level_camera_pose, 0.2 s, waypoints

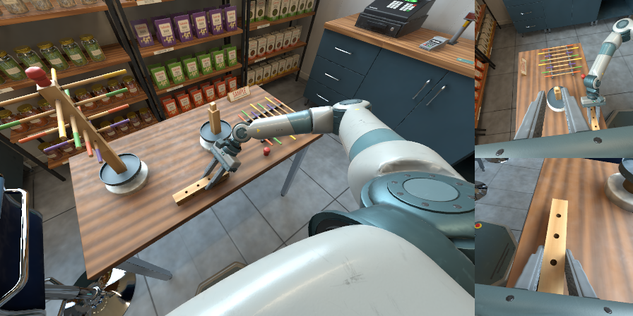R -127 636 370, -57 71 -41, -57 1 82, 36. L -234 81 534, 53 76 37, 57 0 -82, 30. Base. Camera 1422, 0 79 62, 100 0 0
R468659342443571459443501582036 L442520383553576537557500418030 B500500500

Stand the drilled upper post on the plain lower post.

R468650343443572460442499581000
